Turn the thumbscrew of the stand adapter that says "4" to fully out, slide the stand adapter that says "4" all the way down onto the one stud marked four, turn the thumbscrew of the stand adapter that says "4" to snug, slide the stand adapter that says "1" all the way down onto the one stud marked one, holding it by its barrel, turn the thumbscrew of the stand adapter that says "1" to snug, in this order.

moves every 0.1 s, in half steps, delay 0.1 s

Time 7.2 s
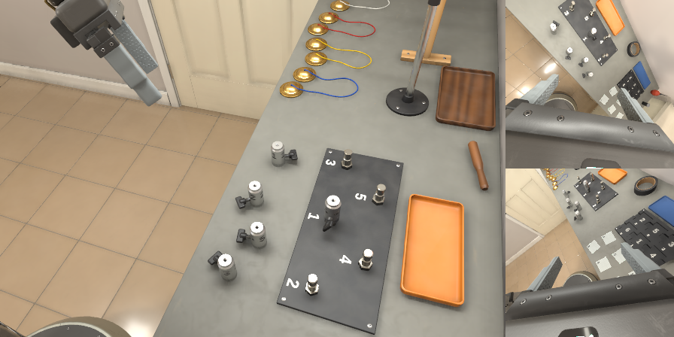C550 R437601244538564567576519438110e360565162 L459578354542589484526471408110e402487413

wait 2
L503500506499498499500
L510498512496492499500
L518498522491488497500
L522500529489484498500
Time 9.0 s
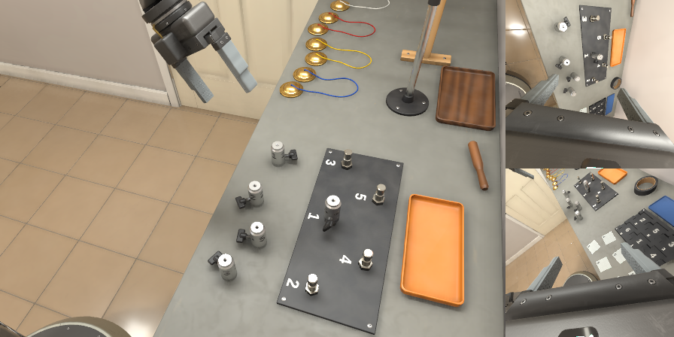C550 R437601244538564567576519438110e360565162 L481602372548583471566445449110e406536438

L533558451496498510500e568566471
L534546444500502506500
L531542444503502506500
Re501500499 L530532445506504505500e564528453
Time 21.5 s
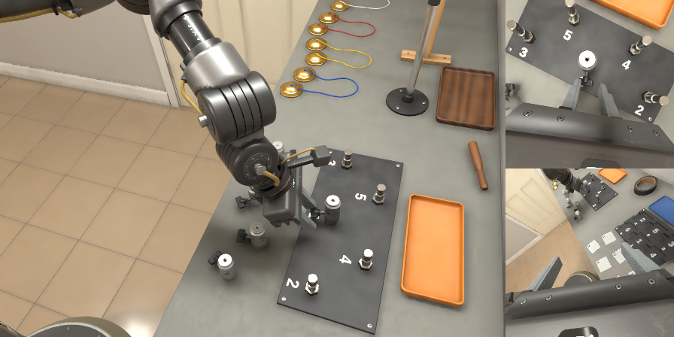C550 R437601244538564567576519438110e360565162 L511656350545589508491513401032e456556389

L495506514494500500500
L498502511486500500500
L499500504476500502500
L501500499466500504500
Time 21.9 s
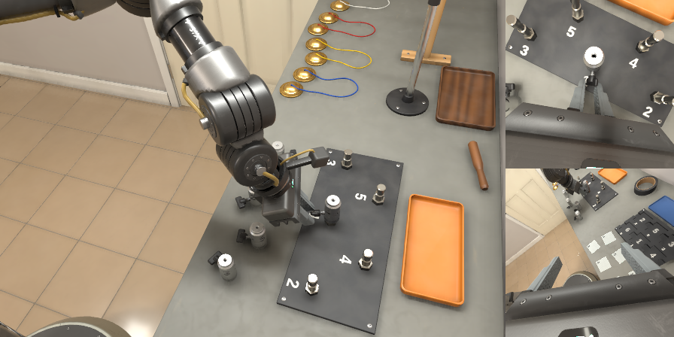C550 R437601244538564567576519438110e360565162 L510658353544590506491511401010e455557392

L500500497461500504497
L500498497458500504500e466502556
L498498496458500504503
L500496497461500504500
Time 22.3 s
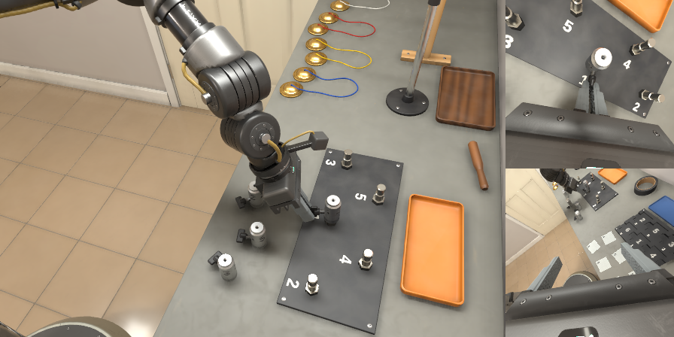C550 R437601244538564567576519438110e360565162 L510658352542589482491484402006e449558403

L500496497461500504500
L500496497459500503500
L500496497459500503500
L499494499461502504500
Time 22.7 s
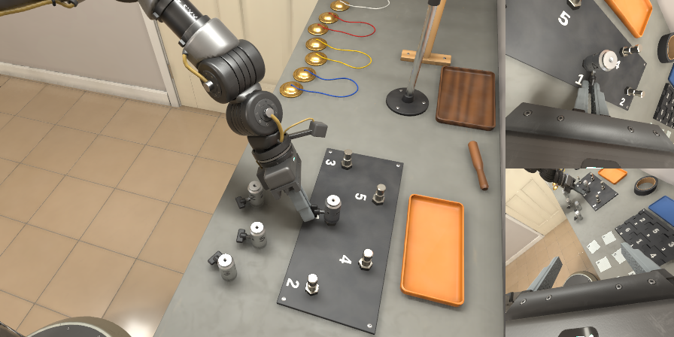C550 R437601244538564567576519438110e360565162 L510657351540581457492457410008e443561410

L490490505475502504500
L483482512493500499525
L486474509514498497500
L496470502530500498500
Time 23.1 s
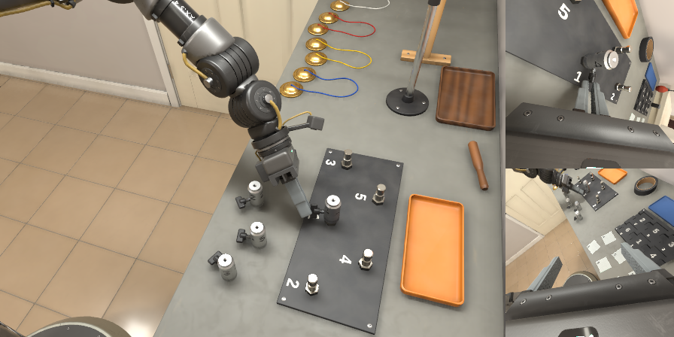C550 R437601244538564567576519438110e360565162 L509655353538573443492442419008e439563415

L507470484538500497500
L512474470539500496500
L513486474542500496500
L512498487542500496500
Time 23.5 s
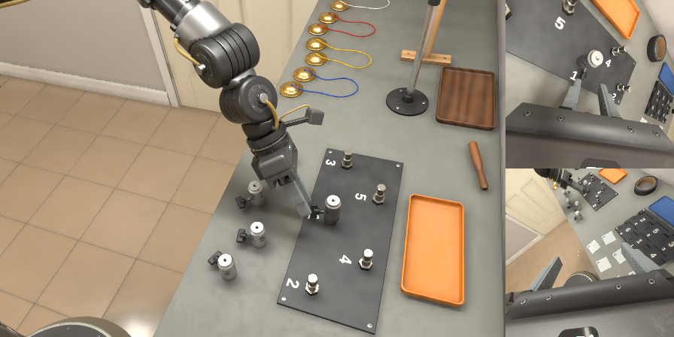C550 R437601244538564567576519438110e360565162 L509649350540583462491462408033e442558412

L507508496542500496500e545484435
L503516500539500496500e541490437
L503522503537500496500e538496434
L500528506535500498500
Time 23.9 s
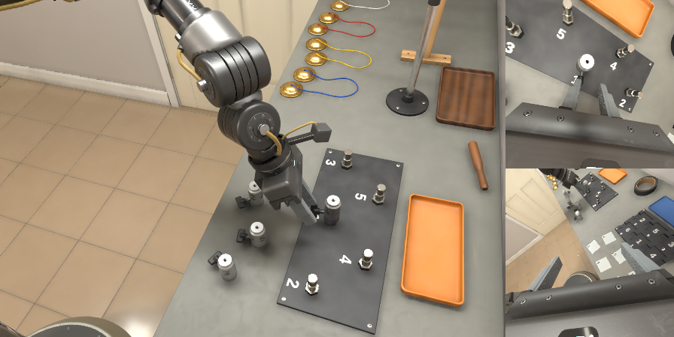C550 R437601244538564567576519438110e360565162 L511650349543589487490490401033e450555401

L500528506530500498500
L500528506525500496500
L498522511516500498500
L496518516504500501476
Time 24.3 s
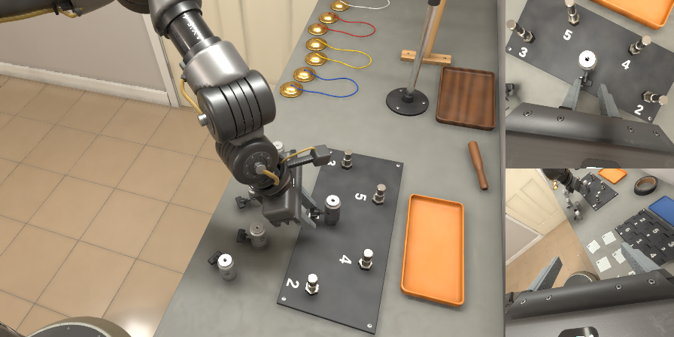C550 R437601244538564567576519438110e360565162 L511655350545589507491513401033e456556389

L496508516496500502500
L498500511487500502500
L499498504476500502500
L500500497465500502500
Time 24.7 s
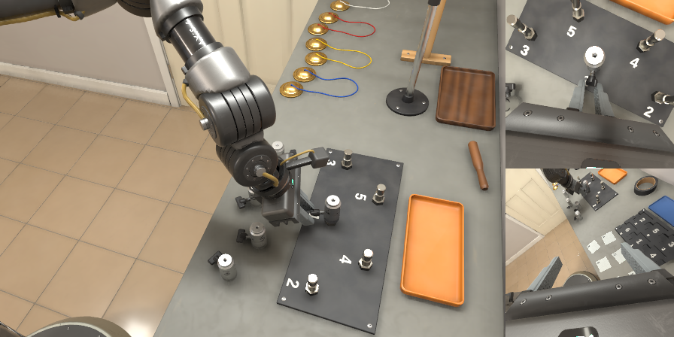C550 R437601244538564567576519438110e360565162 L510658353544590506491511401012e455557392

L501500496461500504500
L500498497458500504500
L500498497458500504500
L498498496459500503500
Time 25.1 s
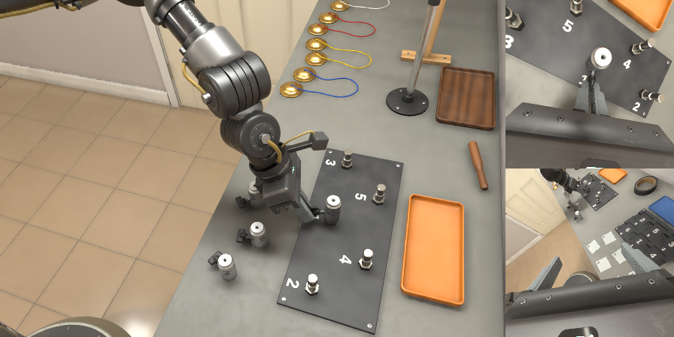C550 R437601244538564567576519438110e360565162 L510658352542589482491485402007e448559403

L498496496459502503500
L500496497458502504500
L500496497459500505500
L499494499463500504500
